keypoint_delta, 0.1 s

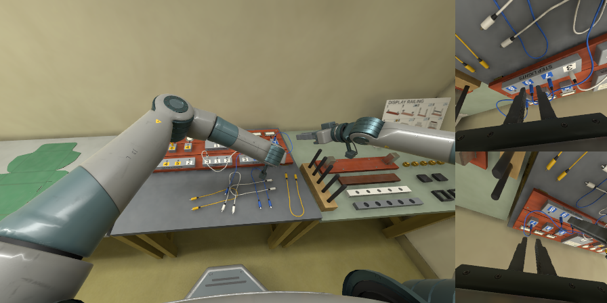R 348 473 544, -31 67 68, -91 -2 -40, 21. L 199 580 517, 18 74 65, -96 0 27, 26. Base. Camera 682, 0 73 69, 100 0 0

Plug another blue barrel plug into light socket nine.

R500500500500500499500500499 L479463483479535450478539449 B500500500
